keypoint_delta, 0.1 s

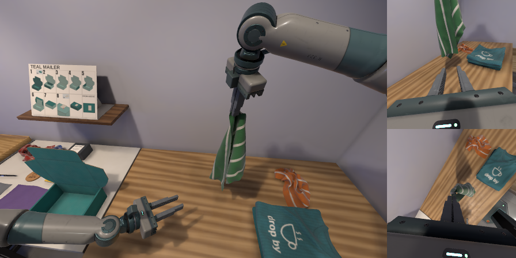R 143 263 462, 4 95 31, 31 28 -91, 2. L -66 629 333, 80 31 52, 54 0 -84, 35. Base. Head 8 36. Camera 1673, 0 59 81, 100 0 0

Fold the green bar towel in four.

R500500500502501496499499504 L535503490492497521484497515 B500500500
